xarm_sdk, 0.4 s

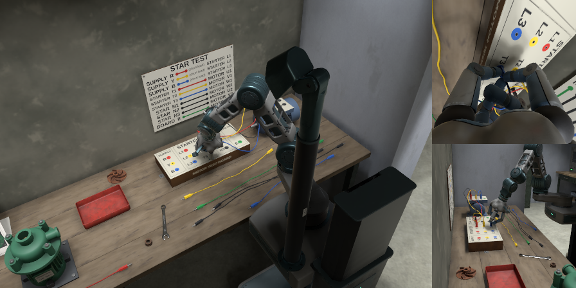R 599 110 857, 41 -15 -90, 83 -35 43, 0, tips 0 -20 157, 11 0 150, 0 -23 98, -6 0 149. Base. Camera -532 624 2006, 67 -32 -67, -49 -87 -7
arm.set_servo_cartesian([598.7, 109.7, 857.1, 154.3, -0.7, 67.7])
arm.set_gripper_position(0)
arm.move_thumb(0.0, -20.1, 157.0)
arm.move_index(10.7, 0.0, 149.6)
arm.move_middle(0.0, -23.4, 97.9)
arm.move_ring(-6.5, 0.0, 149.0)
base.move(0.0, 0.0, 0.0)

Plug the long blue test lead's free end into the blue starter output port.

arm.set_servo_cartesian([598.1, 110.5, 852.4, 155.1, 0.1, 68.0])
arm.move_thumb(0.0, -20.2, 156.9)
arm.move_index(-0.9, 0.0, 144.7)
arm.move_middle(0.0, -23.9, 97.9)
arm.move_ring(7.6, 0.0, 141.2)
